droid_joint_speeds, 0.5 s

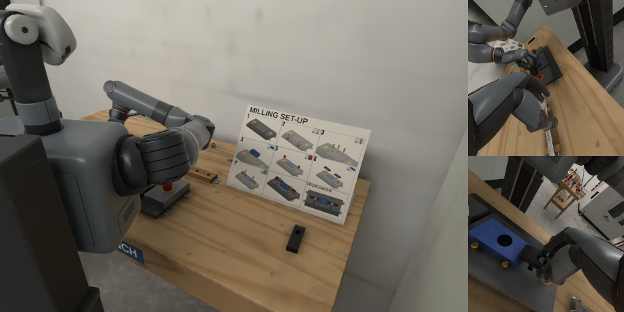R joints 73 19 -55 83 108 -98 -78, 454 99 94, 1 0 -100, -92 39 -1, 27, tips 17 25 124, 25 68 125, 6 68 124, -14 43 56. L joints 50 86 -41 92 130 -92 -84, 502 360 139, 1 0 -100, 26 97 0, 47, tips 17 -15 124, 26 -78 125, 6 -78 125, -13 -40 66. Torso joints 646. Base. Camera -446 -421 637, 87 9 -49, 11 -99 2

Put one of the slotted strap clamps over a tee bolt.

[-0.01, -0.02, -0.02, -0.03, -0.01, 0.00, -0.03, 0.87, -0.001, -0.019, 0.006, 0.002, 0.010, 0.003, 0.000, 0.010, 0.004, 0.000, 0.000, 0.000, 0.00, 0.00, 0.00, 0.00, 0.00, 0.00, 0.00, 0.51, 0.000, 0.000, 0.000, 0.000, 0.000, 0.000, 0.000, 0.000, 0.000, 0.000, 0.000, 0.000, 0.000, 0.000, 0.000, 0.000]
